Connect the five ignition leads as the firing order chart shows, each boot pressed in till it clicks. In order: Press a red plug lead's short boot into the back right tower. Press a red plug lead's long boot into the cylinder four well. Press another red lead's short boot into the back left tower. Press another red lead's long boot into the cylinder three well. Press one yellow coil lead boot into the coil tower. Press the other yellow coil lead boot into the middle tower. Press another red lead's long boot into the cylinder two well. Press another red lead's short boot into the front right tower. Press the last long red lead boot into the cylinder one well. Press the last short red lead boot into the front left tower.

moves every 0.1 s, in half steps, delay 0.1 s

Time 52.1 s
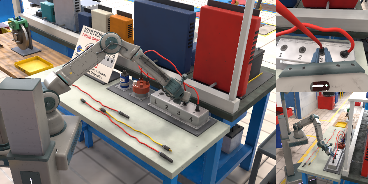C530 R564723611541571558582499443016e469630587

R502528501
hold
hold
hold
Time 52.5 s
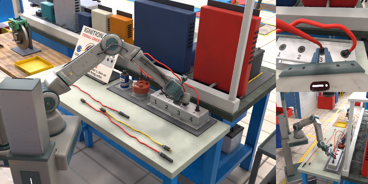C530 R564724611541570558582499443016e470632588

R502512501
R502498501
R502496501
hold
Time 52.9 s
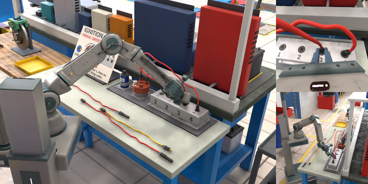C530 R565724611540572557582499443016e469631588

hold
hold
hold
R500500500
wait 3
R500500500500500500514
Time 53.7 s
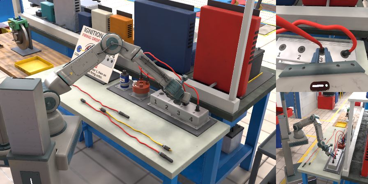C530 R565724611540572557582499443016e469631588

hold
hold
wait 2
R495492494
R488476485
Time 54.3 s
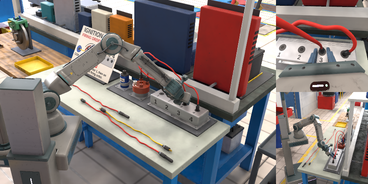C530 R565724611540572557582499443031e469631588

R464466478501504503500
R434468477500508507500
R408480486498516521500
R396496497496528538500
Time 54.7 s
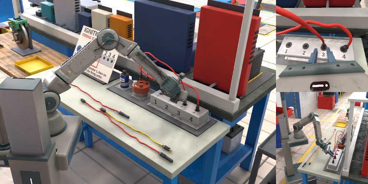C530 R558718607540573556581501441031e464623587

R397506505495536550500
R405510505496538553500e448476534
R409510506497538551500
R411512507497538551503
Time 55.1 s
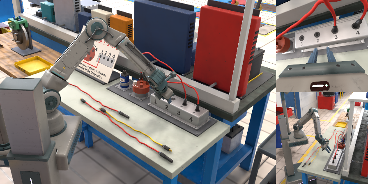C530 R537718607529584546562521424031e452614591

R411510507495538550500
R411512507495538550500
R408512510495538550500
R408512510497538551500e479504527
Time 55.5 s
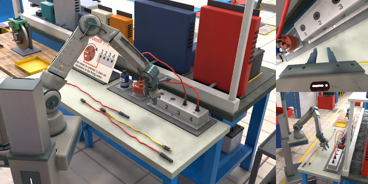C530 R519720608510592539530535411034e445612596

R408510510497538551500
R413512511495538550503
R412512513495536550500
R412512513497536551500
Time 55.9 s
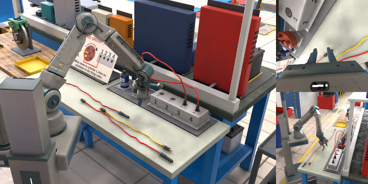C530 R501722610488592537492536407037e441612601

R412512513497536551500
R413514514496538548500
R412516515497538551500e503514517
R411518517497538551500e509520518
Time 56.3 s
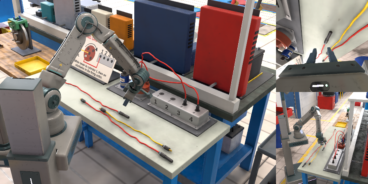C530 R483725613467585541457525413037e440613603

R413526518497536547500e512522518
R413536521497530539500e512524518
R430540518499520526500e511526520
R457540514501510513500
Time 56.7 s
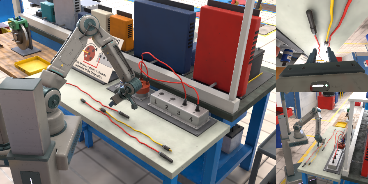C530 R464730616453573549431504427037e442617607

R481528506
R493512503
hold
hold
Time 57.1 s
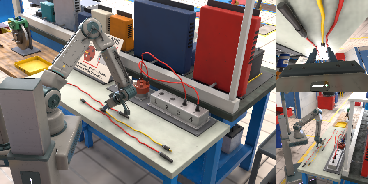C530 R458736618451570551428500431037e443621609

hold
R497500505499500502489
R489498512
R479496524500498500500
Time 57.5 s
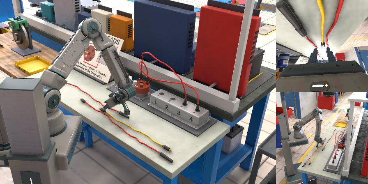C530 R458736619451570551428500431025e443621609

R470496533
R464498539
R462504537
R465516537500498500500
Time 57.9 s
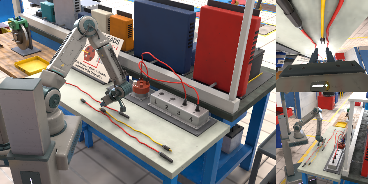C530 R452735626450570551429500430026e438619611

R468526534
R476536525
R484540516
R492534509
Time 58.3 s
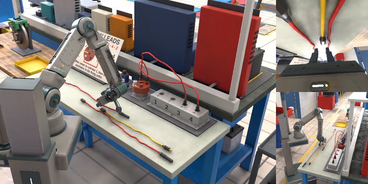C530 R446741631450570550429500429026e436621615

R495524504
R496512495
R498504489e499506504
R502502482497500501500
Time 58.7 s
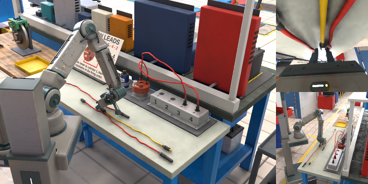C530 R445745632450570551429500429025e437625617

R509502480
R519502476
R524502475
R525502474
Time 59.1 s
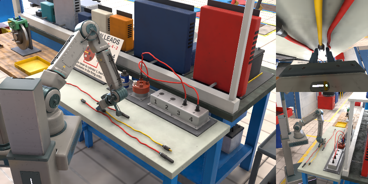C530 R447745629449570550429499429026e439626617

R525502474
R523502477
R520502482
hold
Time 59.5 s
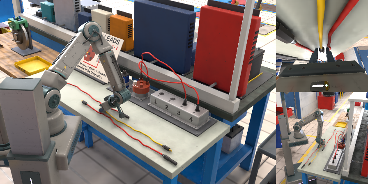C530 R451745625449570550429499429026e442627615

R506502495499498497475
hold
hold
hold
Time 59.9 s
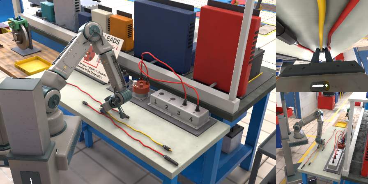C530 R451745623449570550430499429018e443627615

hold
hold
R502484501
R499462502499500497500
R489428505497498491500
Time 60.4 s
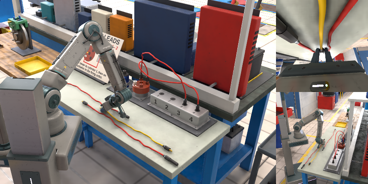C530 R452743624450571550430500429018e442626615

R478404511491492482500
R467394521485486465500e356382441
R461396529480480455500
R465404541477478448500
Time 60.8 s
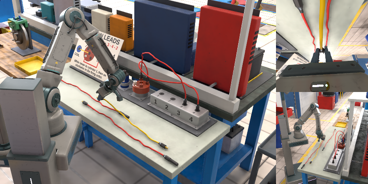C530 R447724626460582541435506424018e424608606

R474414552477478448500
R490424568477478448500e416458421
R501432583478478447500e432482461
R520440596479478445500e429508515
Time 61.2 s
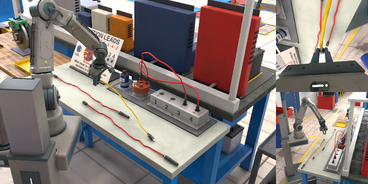C530 R443707638488597522452514413018e398592588

R532452599479478445500
R547466602478478447500
R560476601478478447500
R568486599478478444500
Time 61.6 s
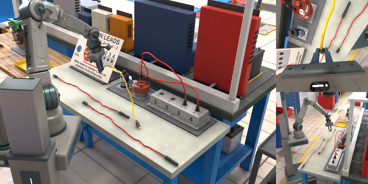C530 R451698659523597509473515405018e384597596

R575494597478478444500
R582504597478478444500
R588514594478478447500
R586530590483482457500
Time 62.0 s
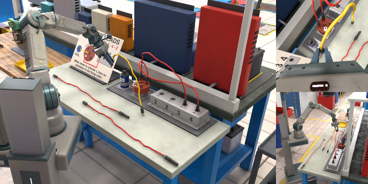C530 R466697679557582501493506400018e374616617

R580542578490488472500
R563544557496494485500
R541538533
R518524512
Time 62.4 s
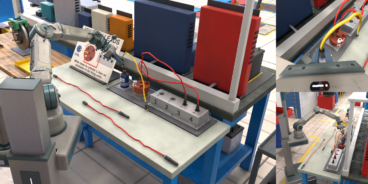C530 R480704694571571501501500400018e378636633

hold
hold
hold
hold
hold
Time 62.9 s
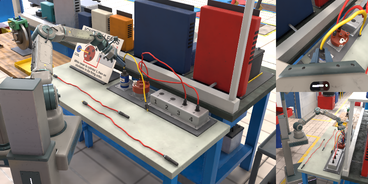C530 R481706695571571501501500400018e380639635

hold
hold
R502504497
R504508493
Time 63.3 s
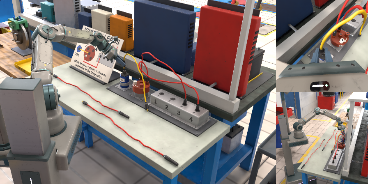C530 R481706695571571501501500400018e380639635

R503516492498500499500
R501520496
R500518500
R500514500
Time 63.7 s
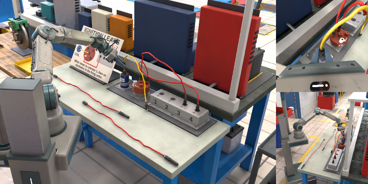C530 R482710693571570500501500400018e380640635

R500510500
R500506500
hold
hold
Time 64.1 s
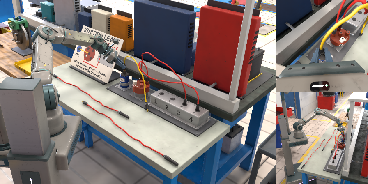C530 R482711693571570500501500400018e380641636

hold
R500514500
R500524500
R500530500
R500532500
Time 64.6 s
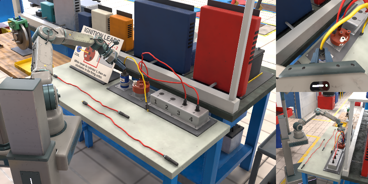C530 R482712693571570501501500400018e380642636

R500530500
hold
hold
hold
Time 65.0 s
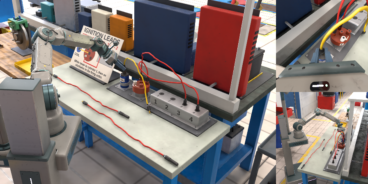C530 R482713693572569501501500400018e379643637

R500510500
R500498500
R500496500
hold
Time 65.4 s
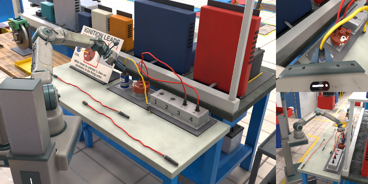C530 R482713693571570500501500400018e380642637

hold
hold
hold
R500496500500500500513
